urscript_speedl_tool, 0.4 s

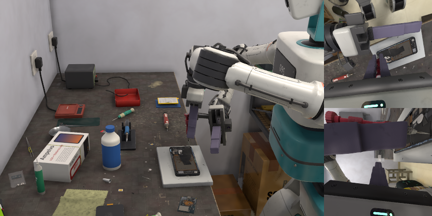R 162 560 969, -19 6 -98, 16 99 3, 0. L 102 570 1088, -7 100 1, -18 0 -98, 11. Base. Camera 646, 0 41 91, 100 -1 0

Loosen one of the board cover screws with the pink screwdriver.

speedl(in_tool([0.000, 0.000, 0.000, 0.00, 0.00, 0.00]), a=5) # right
rq_move(255) # right
speedl(in_tool([-0.004, 0.007, 0.000, 0.16, -0.01, 2.18]), a=5) # left
rq_move(255) # left
set_base([0.000, 0.000, 0.000])
